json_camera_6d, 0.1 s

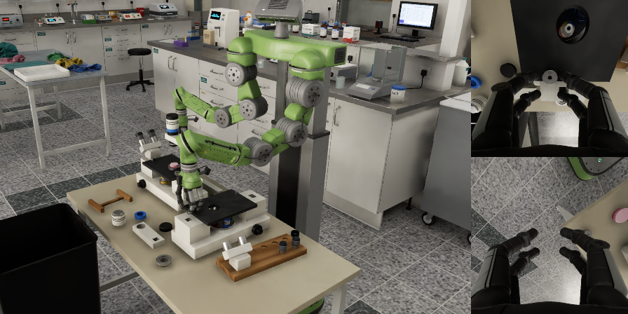R -286 -85 2433, -1 92 39, 5 39 -92, 35, tips 18 -26 146, 18 25 147, -18 25 147, -18 -26 147. L -166 182 1662, -2 92 39, 61 32 -72, 29, tips 19 23 147, 18 -23 147, -18 -22 147, -18 22 147. Base. Camera 976, 2 -92 -39
{"right": {"position": [-0.286, -0.085, 2.433], "rotation": [0.999, -0.007, 0.047, 0.046, 0.389, -0.920], "gripper": 0.035, "thumb": [0.018, -0.026, 0.146], "index": [0.018, 0.025, 0.147], "middle": [-0.018, 0.025, 0.147], "ring": [-0.018, -0.026, 0.147]}, "left": {"position": [-0.166, 0.182, 1.662], "rotation": [0.792, -0.227, 0.566, 0.610, 0.320, -0.725], "gripper": 0.029, "thumb": [0.019, 0.023, 0.147], "index": [0.018, -0.023, 0.147], "middle": [-0.018, -0.022, 0.147], "ring": [-0.018, 0.022, 0.147]}, "base": [0.000, 0.000, 0.000]}

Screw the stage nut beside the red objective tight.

{"right": {"position": [-0.286, -0.085, 2.433], "rotation": [0.999, -0.007, 0.047, 0.046, 0.390, -0.920], "gripper": 0.035, "thumb": [0.018, -0.025, 0.147], "index": [0.018, 0.025, 0.147], "middle": [-0.018, 0.025, 0.147], "ring": [-0.018, -0.026, 0.147]}, "left": {"position": [-0.159, 0.185, 1.657], "rotation": [0.381, -0.356, 0.853, 0.924, 0.163, -0.345], "gripper": 0.029, "thumb": [0.019, 0.022, 0.147], "index": [0.018, -0.022, 0.147], "middle": [-0.018, -0.023, 0.147], "ring": [-0.018, 0.023, 0.147]}, "base": [0.000, 0.000, 0.000]}
